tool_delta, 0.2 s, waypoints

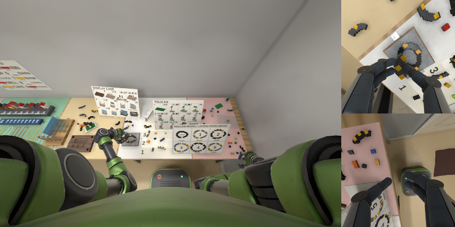R 501 874 123, 0 100 0, -5 0 -100, 26, tips 0 -22 145, 12 21 147, -12 21 147. L -384 909 299, 0 100 0, 68 0 74, 13, tips 0 16 145, 12 -13 146, -12 -13 146. Base. Head 0 59. Camera 1006, 0 86 51, 100 0 0

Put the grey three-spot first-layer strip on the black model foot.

R500500500500500500499t500500500i500500500m500500500 L504499528500500500488t500496499i500503499m500503499 B500499500
